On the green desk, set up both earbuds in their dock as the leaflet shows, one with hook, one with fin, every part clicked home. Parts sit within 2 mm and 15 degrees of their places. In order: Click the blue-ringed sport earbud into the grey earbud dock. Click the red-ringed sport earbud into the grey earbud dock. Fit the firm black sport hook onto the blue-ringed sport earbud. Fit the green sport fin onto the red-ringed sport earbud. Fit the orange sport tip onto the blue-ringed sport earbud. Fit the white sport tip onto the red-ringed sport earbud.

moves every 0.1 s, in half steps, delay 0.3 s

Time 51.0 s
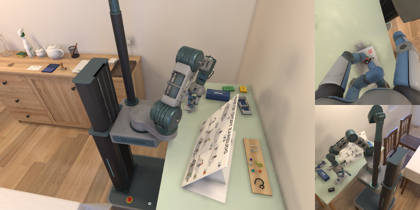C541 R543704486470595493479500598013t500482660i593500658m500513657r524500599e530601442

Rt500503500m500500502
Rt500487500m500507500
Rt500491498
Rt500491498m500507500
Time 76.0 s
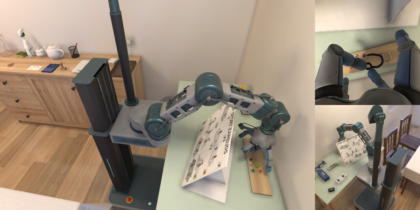C541 R604697389495600504595504530010t500485627i598500655m500514626r403500656e540606394

R524508608494516500500e526512558
R521506608494518500500
R517504607496520502500
R508500607496522502500
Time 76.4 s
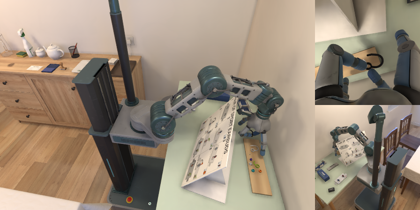C541 R609699411494600501598506520010t500485627i598500655m500514626r403500656e546607406

R503496607496522502500
R493490607497524503500
R484486604500526503500
R474482600500528503500
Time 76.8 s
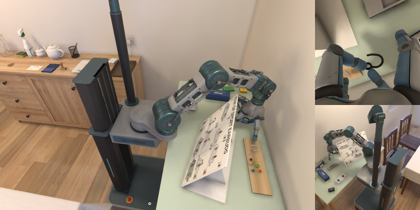C541 R612700434492600499600508505010t500485627i598500655m500514626r403500656e550608419

R462480598500528503500
R451480593503528503500t500504496m500495496e483486531
R441480587503526503500
R432482578503526503500
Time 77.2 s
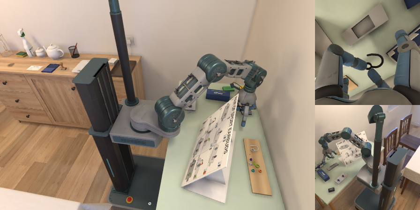C541 R607697456490600499598509485010t500485627i598500655m500514626r403500656e551607430

R426486576504524504500
R420490571504524504500
R417492562503524503500
R411496557503522503500
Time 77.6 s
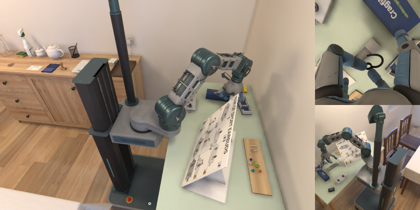C541 R594693474489599502594511466010t500486626i598500655m500514627r403500656e545602436

R407502556503522503500
R405506552504522504500
R405510549504522504500
R407516546503524503500
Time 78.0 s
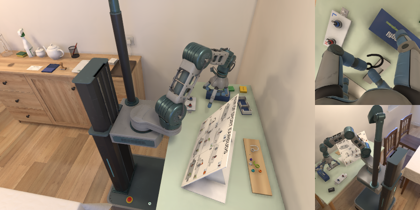C541 R576692487488599506586513451010t500486626i598500655m500514627r403500656e537597439

R411524541503524503500e469498507
R425534532503522503500
R443540521503518503500t500504498m500494495
R467540513501510501500
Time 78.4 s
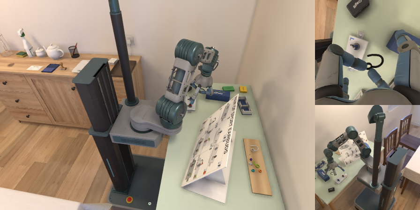C541 R557694497488599510577515437010t500486626i598500655m500514627r403500656e528593441

R486534506
R499518499
R501506499
Rt500503498m500495495
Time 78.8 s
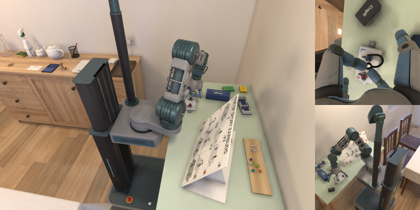C541 R546703502489599512569517430010t500486627i598500655m500514627r403500656e525594444

R500500500t500502498
R500500500499502501500
Rm500496496
R500500500500500500500t500501499i502500499m500498498r498500499
